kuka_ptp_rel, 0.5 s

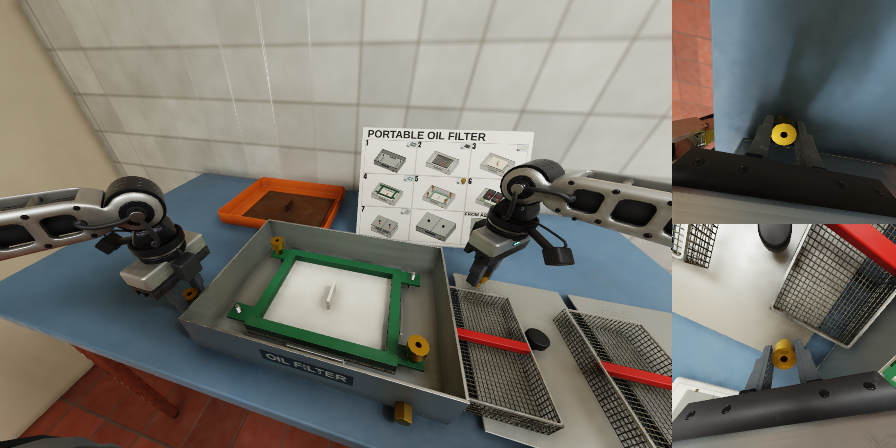R joints 95 31 -100 82 -84 84 5, 513 -149 48, 0 0 -100, -71 71 0, 28. L joints 82 96 -87 130 -93 86 -53, 286 376 38, -1 1 -100, 100 4 -1, 28. Torso joints 413. Base. Head 19 36. Camera 123 29 402, 77 26 -58, 32 -95 0

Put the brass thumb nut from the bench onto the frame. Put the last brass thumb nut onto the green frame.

R: PTP_REL {A1 6.19, A2 -0.42, A3 3.54, A4 -1.62, A5 4.29, A6 7.65, A7 -0.87}
R: GRIP(18.3)
L: PTP_REL {A1 6.79, A2 -1.51, A3 11.76, A4 -1.66, A5 11.25, A6 14.83, A7 0.66}
L: GRIP(0.0)
